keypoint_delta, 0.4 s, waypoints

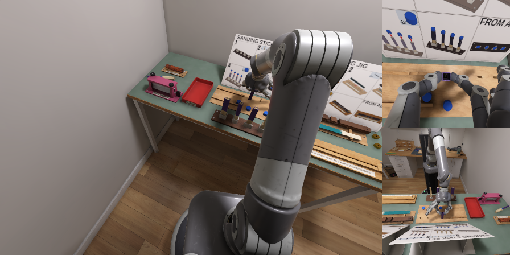R 362 632 716, 25 87 43, 90 -4 -44, 13, tips 0 -20 176, 30 116 164, 0 17 178, -30 118 163. Base. Camera 715, 0 82 58, 100 0 0

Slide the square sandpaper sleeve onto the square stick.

R500478499512500495488501507t500508497i500487509m500488496r500487509 B500500500
